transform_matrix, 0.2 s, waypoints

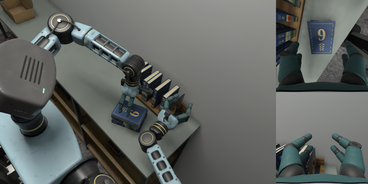R 556 -158 1040, 99 9 14, 9 -100 0, 50, tips 19 -33 131, 19 33 131, -19 33 131, -19 -33 131. L 441 28 965, 0 1 -100, -93 -37 0, 112, tips 19 66 131, 19 -66 131, -19 -66 131, -19 66 131. Base. Camera 34 -370 1748, 47 41 -78, 72 -69 7
right matrix: -0.134 0.094 0.986 0.556 -0.014 -0.996 0.093 -0.158 0.991 -0.002 0.135 1.040; gripper: 0.050; thumb: 0.019 -0.033 0.131; index: 0.019 0.033 0.131; middle: -0.019 0.033 0.131; ring: -0.019 -0.033 0.131
left matrix: 0.372 -0.928 -0.001 0.441 -0.928 -0.372 0.006 0.028 -0.006 -0.001 -1.000 0.965; gripper: 0.112; thumb: 0.019 0.066 0.131; index: 0.019 -0.066 0.131; middle: -0.019 -0.066 0.131; ring: -0.019 0.066 0.131
base: 0.000 0.000 0.000

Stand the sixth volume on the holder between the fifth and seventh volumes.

right matrix: -0.139 0.089 0.986 0.559 -0.013 -0.996 0.088 -0.175 0.990 -0.001 0.139 1.047
left matrix: 0.371 -0.929 0.001 0.441 -0.929 -0.371 0.003 0.028 -0.003 -0.002 -1.000 0.953; middle: -0.019 -0.065 0.132
